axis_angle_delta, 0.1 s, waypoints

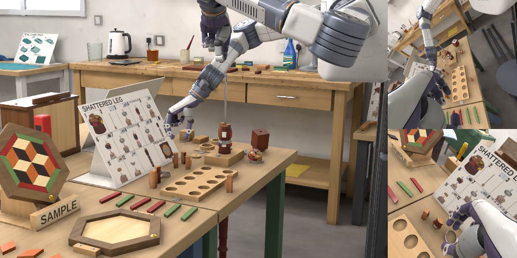R 574 -49 147, -2 16 -99, 100 7 -1, 30, tips 15 24 124, 24 69 125, 6 70 125, -10 40 66, -21 39 60. L 400 331 434, 0 0 -100, 3 100 0, 23, tips 16 -21 107, 17 -73 108, 6 -44 74, -10 -40 66, -21 -39 59. Base. Camera 280 1686 587, 14 -96 -23, -99 -14 0

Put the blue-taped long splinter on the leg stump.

right position: 4.4 4.7 -3.0; rotation: 0.18 -0.19 -0.97 3.2; thumb: 0.0 0.0 0.0; index: 0.0 0.0 0.0; middle: 0.0 0.0 0.0; ring: 0.0 0.0 0.1; little: 0.1 0.0 0.0
left position: 0.0 0.0 0.1; rotation: -0.30 0.08 0.95 0.9; gripper: 2.3; thumb: 0.0 0.0 -0.1; index: 0.0 0.0 0.0; middle: 0.1 0.0 0.0; ring: 0.0 0.0 0.0; little: 0.0 0.0 0.0
base: 0.0 0.0 0.0
